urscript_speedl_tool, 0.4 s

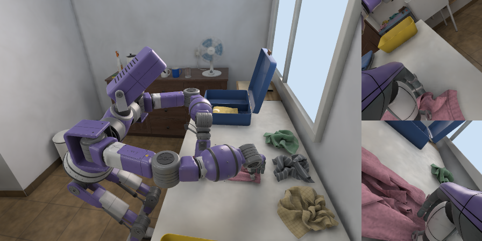R 271 667 671, 15 99 0, 49 -8 87, 27, tips 15 26 124, 21 68 125, 4 68 125, -13 68 121. L 40 664 722, 0 100 4, 13 -5 99, 27, tips 15 -26 124, 21 -68 125, 4 -68 125, -12 -68 121. Base. Camera 690, -4 49 87, 100 7 0

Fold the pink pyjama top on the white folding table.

speedl(in_tool([0.001, 0.004, 0.000, 0.02, 0.02, 0.00]), a=5) # right
rq_move(185) # right
set_thumb([0.000, 0.003, -0.001]) # right
set_index([0.000, 0.000, 0.000]) # right
set_middle([0.000, 0.000, 0.000]) # right
set_ring([0.000, 0.000, 0.000]) # right
speedl(in_tool([0.000, 0.003, 0.000, 0.00, 0.00, 0.00]), a=5) # left
rq_move(185) # left
set_thumb([0.000, 0.000, 0.000]) # left
set_index([0.000, 0.000, 0.000]) # left
set_middle([0.000, 0.000, 0.000]) # left
set_ring([0.000, 0.000, 0.000]) # left
set_base([0.000, 0.000, 0.000])
